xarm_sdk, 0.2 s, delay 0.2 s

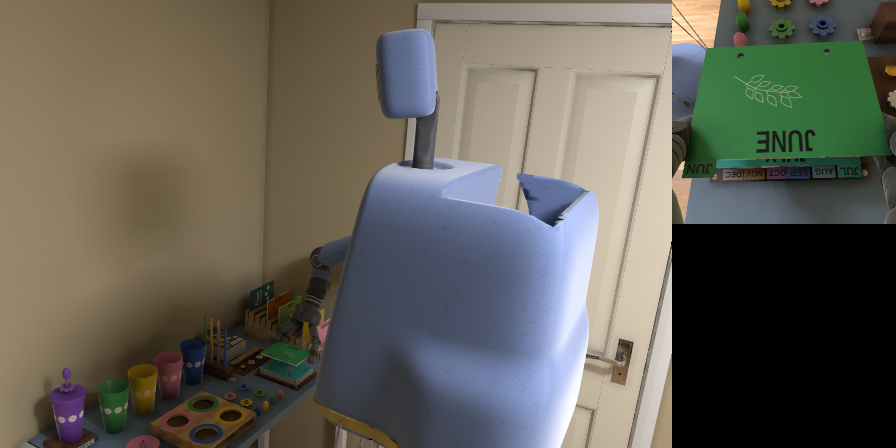R 682 -546 70, -4 65 -76, 99 -5 -9, 144, tips 0 -81 177, 15 79 176, -15 94 176. Base. Camera -346 992 1034, 48 -84 -26, -86 -51 6
arm.set_servo_cartesian([682.0, -546.1, 69.7, -172.9, -39.8, 82.4])
arm.set_gripper_position(806)
arm.move_thumb(0.0, -80.7, 176.8)
arm.move_index(15.2, 78.8, 176.4)
arm.move_middle(-15.2, 93.8, 176.4)
base.move(0.0, 0.0, 0.0)

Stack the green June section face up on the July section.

arm.set_servo_cartesian([681.9, -547.1, 66.5, -173.6, -38.6, 83.3])
arm.set_gripper_position(725)
arm.move_thumb(0.0, -65.3, 179.9)
arm.move_index(15.2, 56.9, 180.0)
arm.move_middle(-15.2, 93.6, 176.5)
